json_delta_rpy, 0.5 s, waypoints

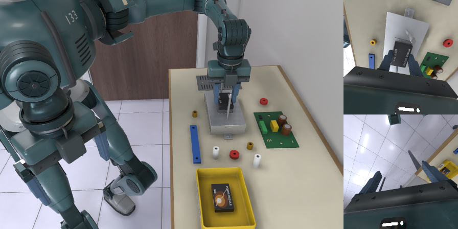R 391 -144 946, 0 0 -100, 0 100 0, 110. L 394 333 827, 0 0 -100, 73 68 0, 41. Base. Camera 710 -232 1325, -52 54 -66, 74 67 -3

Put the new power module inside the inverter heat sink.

{"left": {"position": {"x": -0.2, "y": 0.2, "z": -10.3}, "rotation": {"roll": 0.0, "pitch": -0.1, "yaw": 0.1}, "grip": 0.29}}
